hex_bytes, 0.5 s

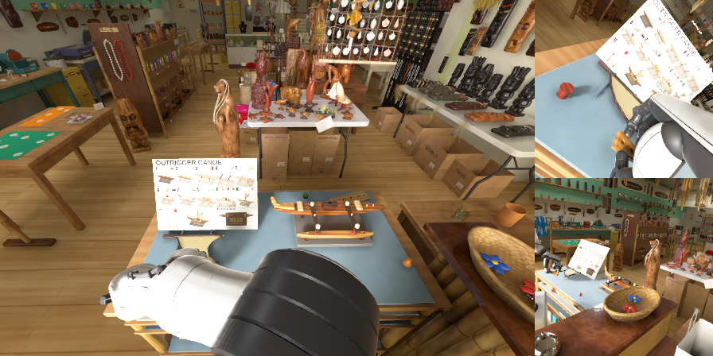R -240 706 337, 17 98 1, -2 -1 100, 12, tips 24 43 154, 25 91 155, 9 62 95, -14 58 85, -30 57 77. Base. Camera 757, 0 62 78, 100 0 0

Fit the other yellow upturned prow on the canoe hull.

34B9F76F0800800800FFF80080080080080080080181F7C67FA81E7CC7FA80E7D9800800800
